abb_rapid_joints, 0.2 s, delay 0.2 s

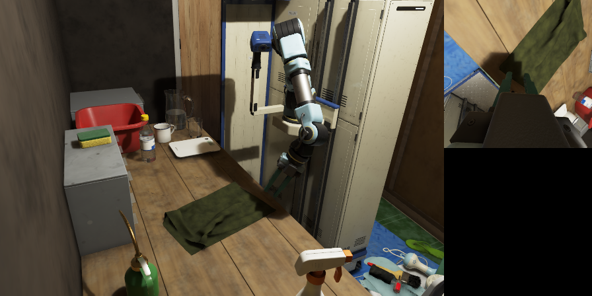R joints 55 40 30 110 -60 55 49, 526 -490 84, -24 -38 -89, -52 -73 45, 26. Torso joints 613. Camera 1289 -1017 676, -82 37 -43, 40 92 1
MoveAbsJ [54.8,39.5,29.7,109.8,-59.9,54.8,49.4], vmax, fine, tool0;
g_MoveTo 25.8;
Set_torso [613.3];

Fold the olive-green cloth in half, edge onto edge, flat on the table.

MoveAbsJ [68.0,41.1,32.7,102.5,-48.5,52.2,40.7], vmax, fine, tool0;
